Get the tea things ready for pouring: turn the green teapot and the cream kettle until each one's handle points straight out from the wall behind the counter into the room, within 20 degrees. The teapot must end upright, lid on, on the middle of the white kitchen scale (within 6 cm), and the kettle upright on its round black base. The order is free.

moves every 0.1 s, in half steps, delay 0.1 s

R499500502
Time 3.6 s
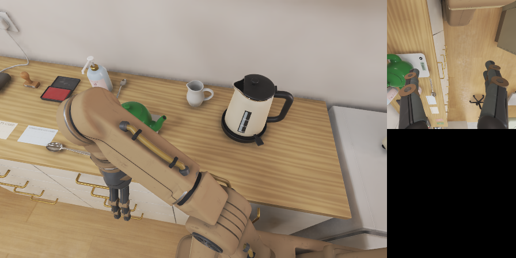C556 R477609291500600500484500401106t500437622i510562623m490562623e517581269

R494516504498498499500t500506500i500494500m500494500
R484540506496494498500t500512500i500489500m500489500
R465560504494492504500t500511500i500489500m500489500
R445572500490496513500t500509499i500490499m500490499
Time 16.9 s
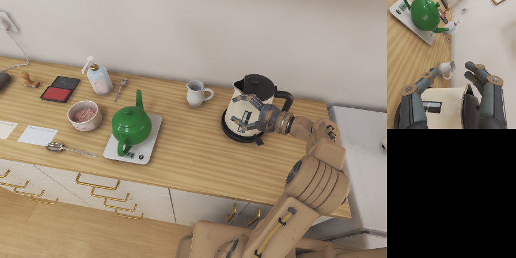C556 R540624353421529554505415553044t500470622i510529623m490529623e557585283

R595496514489534504500
R595500514489536504500
R594504516489536504500
R593506518490536502500
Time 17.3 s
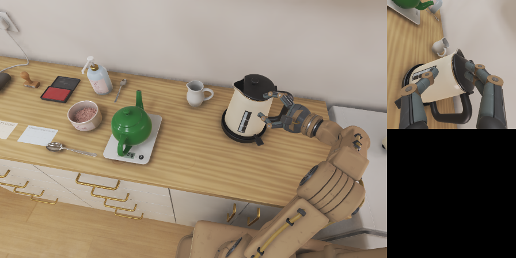C556 R564623356438531572524420555044t500470622i510529623m490529623e563586281

R592512520490536502500
R589516522489534504500
R570518525492528503500
R544518524495522502500
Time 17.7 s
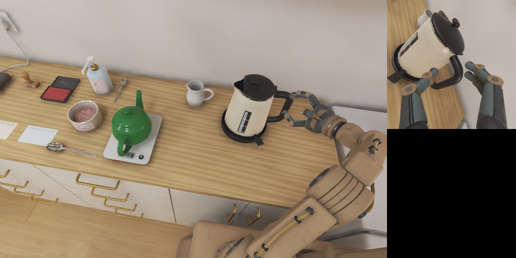C556 R583625360455535582539425554044t500470622i510529623m490529623e569590281

R521510516496514500500
hold
hold
hold
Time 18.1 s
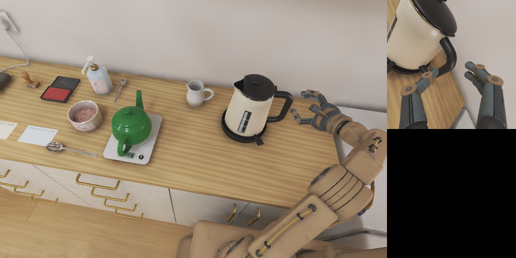C556 R592628363465538586547428551044t500471622i510529623m490529623e571593283

R488508521t500501500
R478516538502500501500t500510498i500493499m500493499
R477518540t500502500i500498500m500498500
R483514534t500505499i500495499m500496499
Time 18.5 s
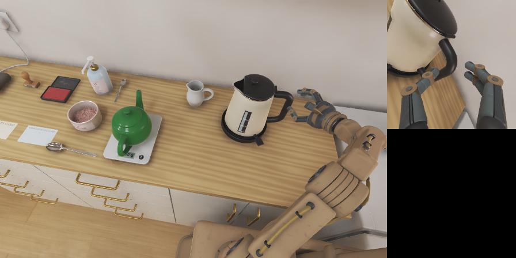C556 R590629366465538586547428551043t500471622i510529623m490529623e570594285

R488510527t500515496i500488498m500488498
R491508520t500504500i500496500m500496500
R493504510t500502501i500493501m500493501
Rt500495502i500497501m500498501
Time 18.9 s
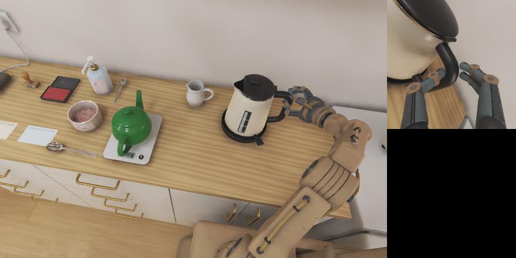C556 R587632374465537586547428550021t500483620i510519622m490519622e570597289

R497500501m500496501
Rt500504499i500496499m500497499
Rt500519493i500487495m500487495
Rt500529485i500478490m500478490
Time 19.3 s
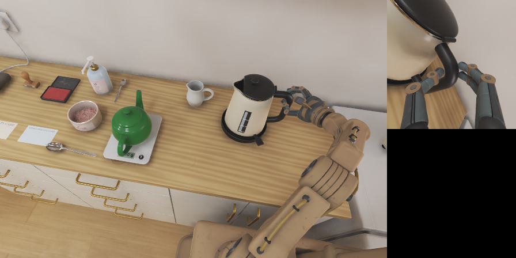C556 R587632374465537586547428550021t500482621i510517623m490517623e570597289

Rt500529483i500475488m500476489
Rt500529483i500475488m500475488
R498500499500502500500
R495504491500508500500
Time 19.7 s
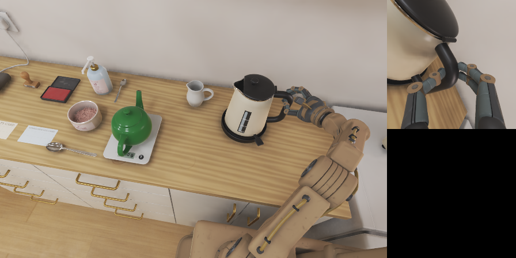C556 R587632374465537586547428550017t500484621i510516622m490516622e570597289

R492506483500518500500i500475488
R487506475500528500500
R482504468498534499500
R478504466498536499500
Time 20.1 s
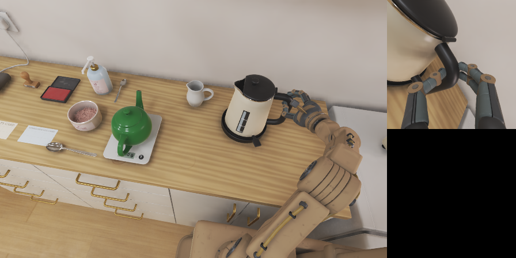C556 R586632370480536591555427541017t500486620i510516622m490517623e565590285

R475504467498536499500
R475504469497538501500
R471504472497538501500
R472504474498534499500
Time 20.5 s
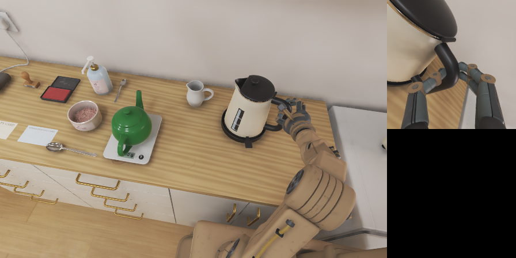C556 R583632364504536593564427526017t500486620i510516622m490517623e554581277

R472504479498530499500t500527485i500474488m500473487
R474504484497526501500
R475504487499524502500
R477504487499522502500
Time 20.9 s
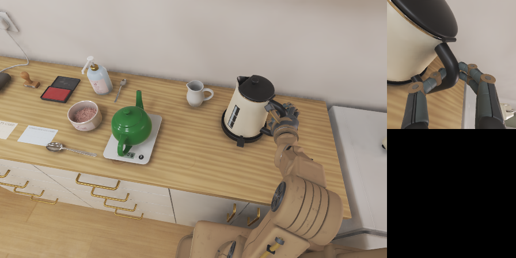C556 R578632359527536589568427509017t500486620i510517623m490517623e546577272

R478504490497520501500
R477504492498520499500
R475504491500522500500
R473504492499524502500
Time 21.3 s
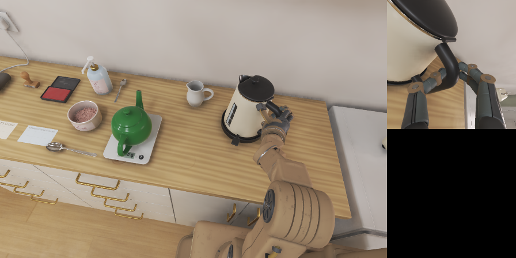C556 R574632356541536583569427497017t500486620i510517623m490517623e542577270

R472504494497526501500
R469504495497530501500
R466504493499532502500
R460504495500534500500
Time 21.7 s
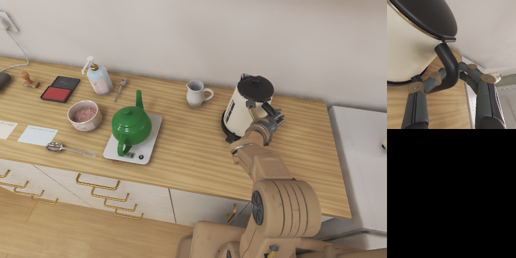C556 R569633354558537573567428483017t500486620i510517623m490517623e538577272

R460504497498538499500
R458504501499538502500
R457504503499538502500
R458504505499538502500
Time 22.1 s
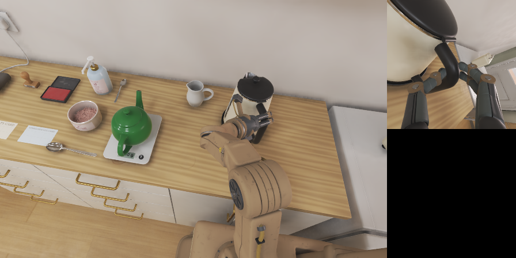C556 R561633352576537554560428465017t500486620i510517623m490517623e532580280

R459504508500536500500
R465504509500530500500
R474506508499522502500
R484506506499512502500
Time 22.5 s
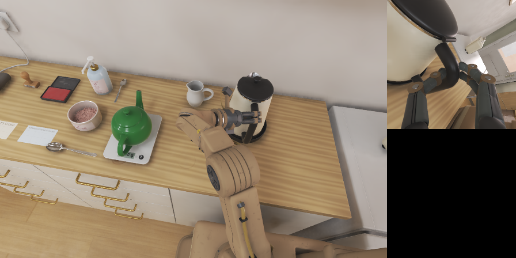C556 R554633353587537533549428451017t500486620i510517623m490517623e524587290

Rt500526485i500473487m500472486
hold
hold
R496502505t500514494i500485495m500485495
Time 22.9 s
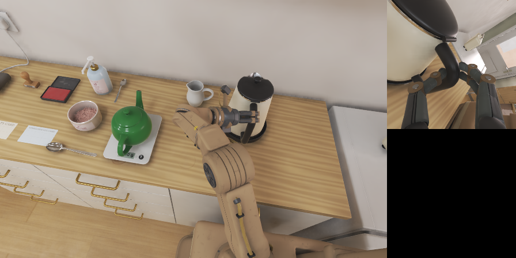C556 R553633353588537530547428450017t500486620i510517623m490517623e523590292

R496500505t500501500i500499500m500499500
R494498504t500499500i500501500m500501500
R494496504t500499500i500501500m500501500
R487494499t500498499i500501499m500501499
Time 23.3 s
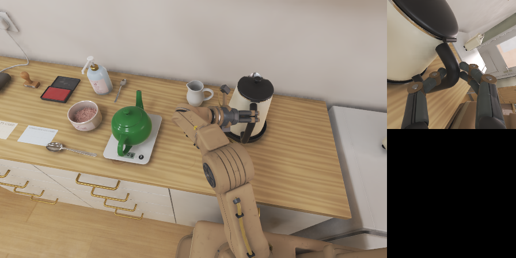C556 R553632353588537530548428450020t500484621i510519623m490520624e523590292

R476490494t500501499i500499499m500498499
R461482489t500495500i500505500m500504499
R451474482t500487501i500511500m500510500
R446462478t500481502i500516501m500515501
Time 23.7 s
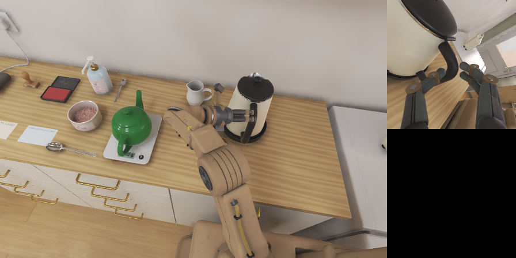C556 R546629351588537530548428450026t500481620i510521623m490522623e521589291

R449452477t500479501i500518500m500518500
R456450480t500480501i500519500m500519500
R466454483t500481500i500519500m500519500
R481474489t500481500i500519500m500519500
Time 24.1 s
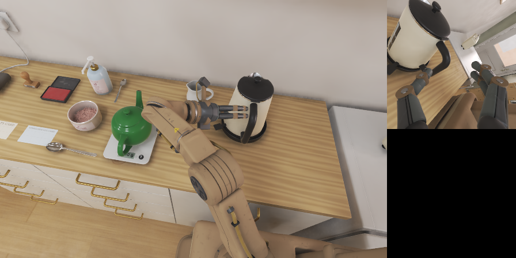C556 R536619346588538530548428450071t500457623i510542623m490543624e517588287

Rt500483500i500517500m500517500
Rm500511499
hold
hold
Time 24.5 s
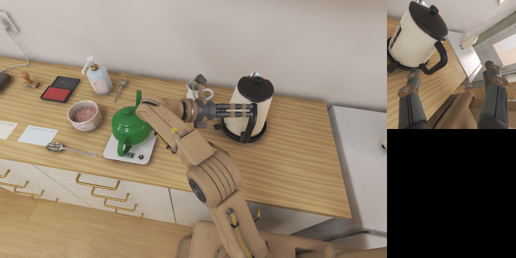C556 R535617345588537530548428450106t500437623i510562623m490562623e516588286

hold
hold
hold
hold
